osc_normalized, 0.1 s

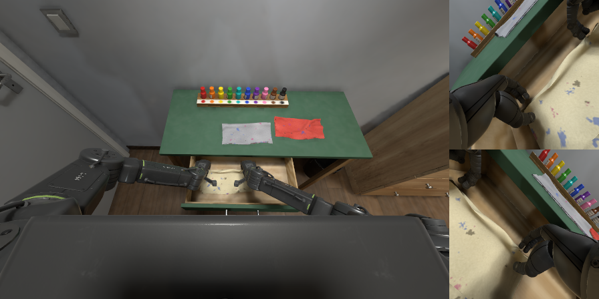R 401 -99 716, 0 0 -100, 99 13 0, 26, tips 12 20 104, 20 59 105, 6 58 105, -9 34 55, -18 32 50. L 404 90 716, 0 0 -100, -99 16 0, 26, tips 12 -20 104, 20 -59 105, 5 -59 105, -8 -33 56, -18 -33 50. Base. Head 0 62. Camera 117 0 1493, 47 0 -88, 0 -100 0

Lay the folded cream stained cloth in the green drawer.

[-0.007, 0.003, 0.032, 0.000, 0.000, 0.000, 0.36, 0.000, 0.000, 0.000, 0.000, 0.000, 0.000, 0.000, 0.000, 0.000, 0.000, 0.000, 0.000, 0.000, 0.000, 0.000, -0.008, -0.004, 0.032, 0.000, 0.000, 0.000, 0.34, 0.000, 0.000, 0.000, 0.000, 0.000, 0.000, 0.000, 0.000, 0.000, 0.000, 0.000, 0.000, 0.000, 0.000, 0.000, 0.000, 0.000, 0.000, 0.000, 0.000]
